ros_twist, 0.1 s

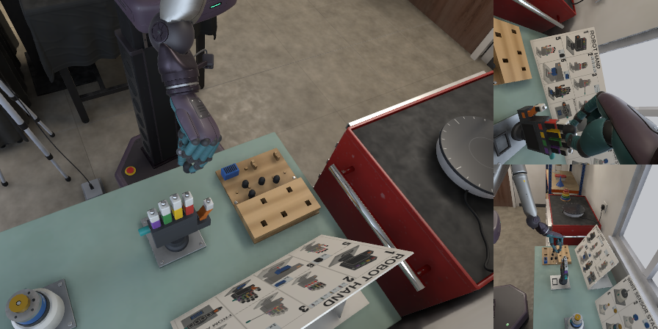R 490 -181 261, 17 -50 -85, 95 32 0, 4, tips 16 32 125, 17 58 125, 7 45 63, -10 43 56, -22 42 51. Base. Camera 816 -347 839, -39 38 -84, 57 81 11

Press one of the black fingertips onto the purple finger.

twist: {linear: {x: 0.057, y: -0.192, z: 0.032}, angular: {x: -0.05, y: 0.02, z: -0.33}}
gripper: {position: 0.000}
thumb: {thumb_x: 0.000, thumb_y: 0.000, thumb_z: 0.000}
index: {index_x: 0.000, index_y: 0.000, index_z: 0.000}
middle: {middle_x: 0.000, middle_y: 0.000, middle_z: 0.000}
ring: {ring_x: 0.000, ring_y: 0.000, ring_z: 0.000}
little: {little_x: 0.000, little_y: 0.000, little_z: 0.000}
cmd_vel: {linear: {x: 0.000, y: 0.000}, angular: {z: 0.00}}
